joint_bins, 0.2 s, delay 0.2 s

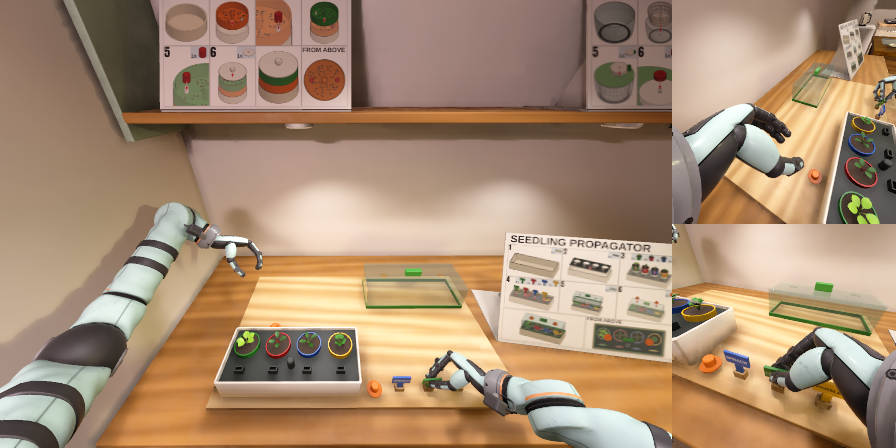R joints 9 75 -37 129 43 -30 90, 373 -209 59, 2 65 -76, 100 -4 0, 0, tips 12 31 104, 18 42 105, 3 45 105. L joints 59 37 -10 54 127 -119 30, 566 225 200, -48 -45 -76, -76 64 11, 32, tips 12 -17 104, 18 -61 105, 4 -62 105. Torso joints 302. Base. Camera 122 0 596, 86 0 -51, 0 -100 0

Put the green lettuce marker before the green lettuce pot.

131 136 133 136 136 122 135 0 128 127 128 128 128 128 128 128 128 128 128 128 128 128 128 128 102 128 128 128 128 128 128 128 128 128 128 128 128 128
